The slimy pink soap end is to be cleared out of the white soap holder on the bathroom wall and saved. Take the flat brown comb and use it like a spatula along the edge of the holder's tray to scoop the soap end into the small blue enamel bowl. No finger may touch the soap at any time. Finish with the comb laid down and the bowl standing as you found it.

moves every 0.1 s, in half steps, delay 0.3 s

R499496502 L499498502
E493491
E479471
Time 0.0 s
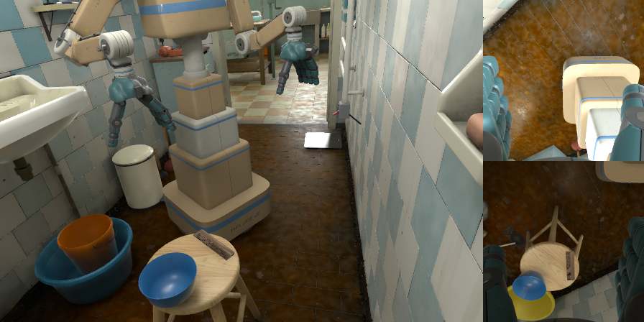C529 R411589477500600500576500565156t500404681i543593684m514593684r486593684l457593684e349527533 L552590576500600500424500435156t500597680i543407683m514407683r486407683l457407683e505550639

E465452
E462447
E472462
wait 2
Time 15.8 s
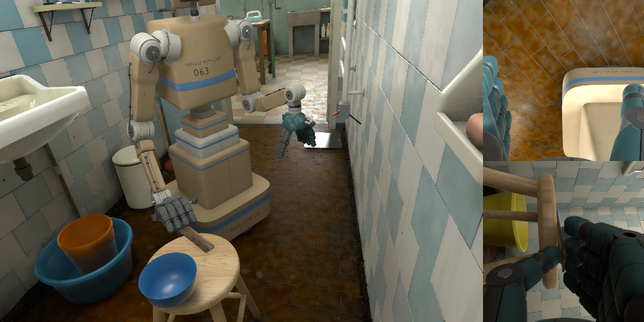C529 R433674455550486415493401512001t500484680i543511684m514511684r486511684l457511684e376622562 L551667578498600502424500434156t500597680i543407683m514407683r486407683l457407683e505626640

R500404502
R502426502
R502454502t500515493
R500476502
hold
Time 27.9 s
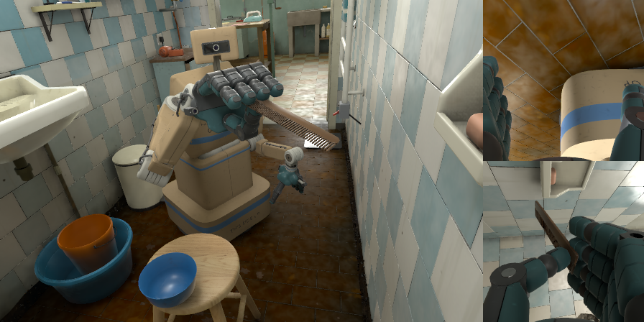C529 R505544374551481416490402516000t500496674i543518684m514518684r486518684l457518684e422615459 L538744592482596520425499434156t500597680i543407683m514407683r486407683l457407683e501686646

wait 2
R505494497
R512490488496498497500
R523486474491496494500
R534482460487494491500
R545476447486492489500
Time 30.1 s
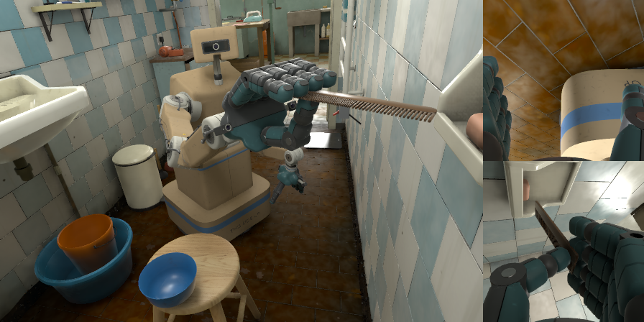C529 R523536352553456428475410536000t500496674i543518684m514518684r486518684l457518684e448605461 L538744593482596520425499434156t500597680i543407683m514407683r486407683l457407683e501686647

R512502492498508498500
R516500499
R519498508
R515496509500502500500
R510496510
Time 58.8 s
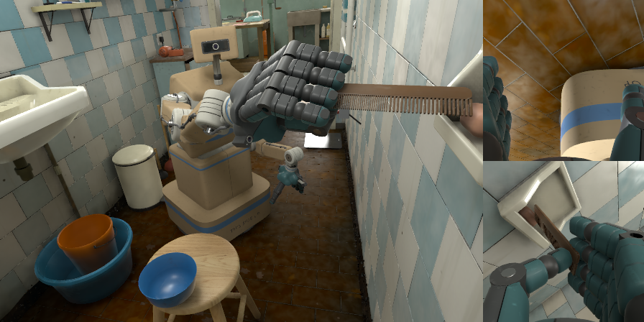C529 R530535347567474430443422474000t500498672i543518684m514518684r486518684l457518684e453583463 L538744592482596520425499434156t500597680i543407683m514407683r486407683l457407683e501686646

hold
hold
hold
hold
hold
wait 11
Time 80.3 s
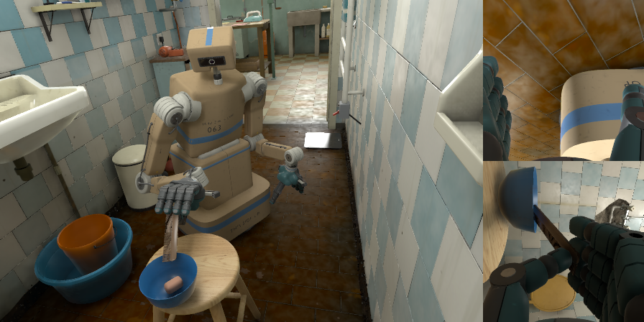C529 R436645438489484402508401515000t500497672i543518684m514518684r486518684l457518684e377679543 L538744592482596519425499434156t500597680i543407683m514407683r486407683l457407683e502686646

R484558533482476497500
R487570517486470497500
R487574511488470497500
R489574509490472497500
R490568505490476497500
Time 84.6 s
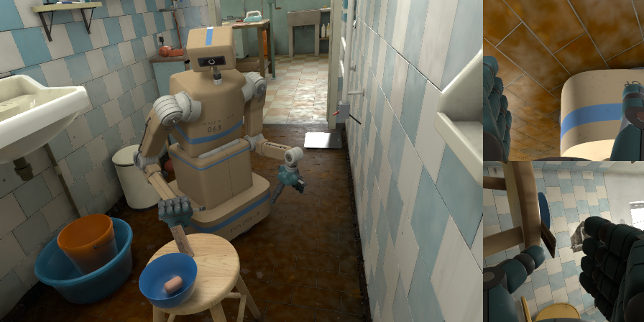C529 R425674466522455414489411544049t500461680i543536684m514536684r486536684l457536684e365665580 L538744592482596519425499434156t500597680i543407683m514407683r486407683l457407683e502686646

R490434527
R493456519
R497474510
hold
hold
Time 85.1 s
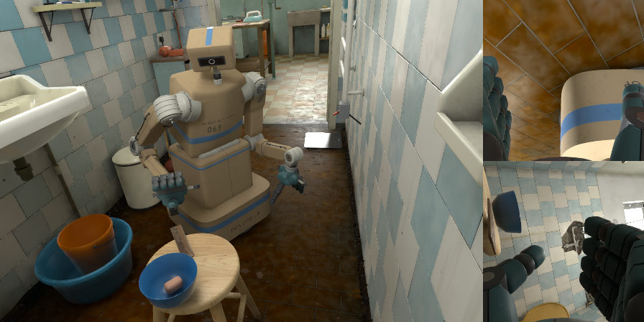C529 R422654476522455413489411543049t500461680i543536684m514536684r486536684l457536684e359653593 L538744592482596519425499434156t500597680i543407683m514407683r486407683l457407683e502686646

hold
hold
hold
hold
R498498502
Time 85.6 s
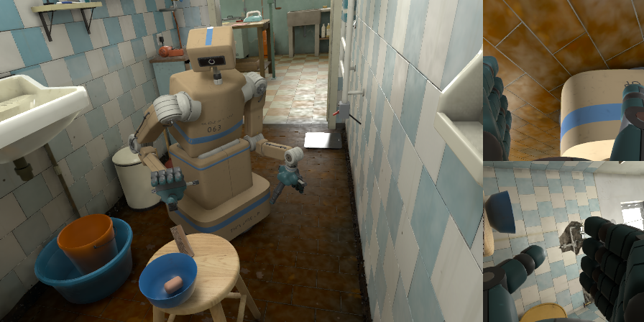C529 R422651477522454414489411544049t500461680i543536684m514536684r486536684l457536684e359651594 L538744592482596519425499434156t500597680i543407683m514407683r486407683l457407683e502686646

hold
hold
hold
hold
hold
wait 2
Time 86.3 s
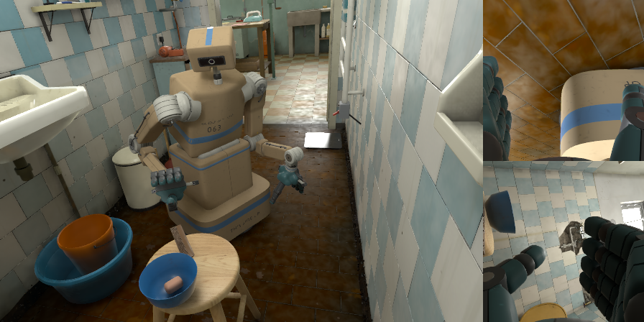C529 R421651477522454414489411544049t500461680i543536684m514536684r486536684l457536684e359651594 L538744592482596519425499434156t500597680i543407683m514407683r486407683l457407683e502686646

hold
hold
hold
hold
hold
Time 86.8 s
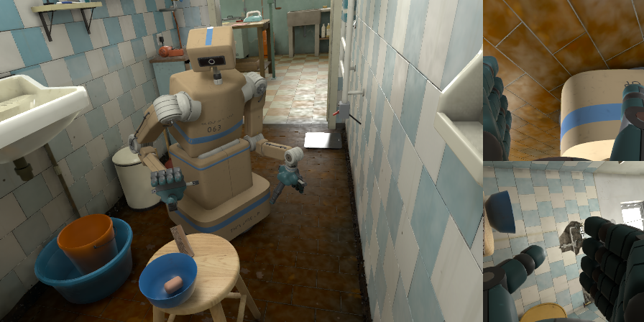C529 R421651477522454414489411544049t500461680i543536684m514536684r486536684l457536684e359651594 L538744592482596519425499434156t500597680i543407683m514407683r486407683l457407683e502686646

done
